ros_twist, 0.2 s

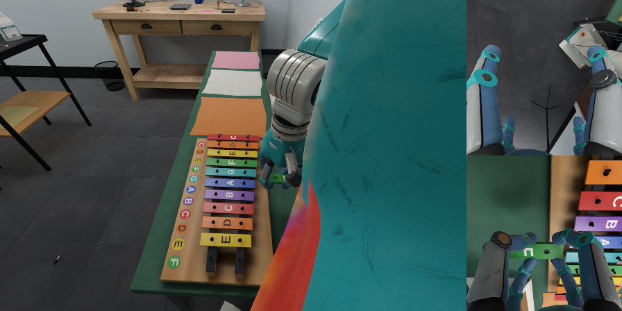R 172 -353 86, 0 -1 -100, 95 -30 0, 30, tips 0 -22 122, 22 0 122, 0 22 122, -22 0 122. L 485 271 508, 0 -1 -100, 0 -100 1, 126, tips 0 73 123, 73 0 123, 0 -73 123, -73 0 123. Base. Head -60 45. Camera 116 -71 425, 35 -61 -71, -87 -50 0

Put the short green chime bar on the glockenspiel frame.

right_twist: {linear: {x: 0.065, y: 0.175, z: 0.003}, angular: {x: 0.00, y: 0.00, z: 0.00}}
right_gripper: {position: 0.015}
right_thumb: {thumb_x: 0.000, thumb_y: 0.000, thumb_z: 0.000}
right_index: {index_x: 0.000, index_y: 0.000, index_z: 0.000}
right_middle: {middle_x: 0.000, middle_y: 0.000, middle_z: 0.000}
right_ring: {ring_x: 0.000, ring_y: 0.000, ring_z: 0.000}
left_twist: {linear: {x: 0.000, y: 0.000, z: 0.000}, angular: {x: 0.00, y: 0.00, z: 0.00}}
left_gripper: {position: 0.126}
left_thumb: {thumb_x: 0.000, thumb_y: 0.000, thumb_z: 0.000}
left_index: {index_x: 0.000, index_y: 0.000, index_z: 0.000}
left_middle: {middle_x: 0.000, middle_y: 0.000, middle_z: 0.000}
left_ring: {ring_x: 0.000, ring_y: 0.000, ring_z: 0.000}
cmd_vel: {linear: {x: 0.000, y: 0.000}, angular: {z: 0.00}}
head: {pan: 0.00, tilt: 0.00}
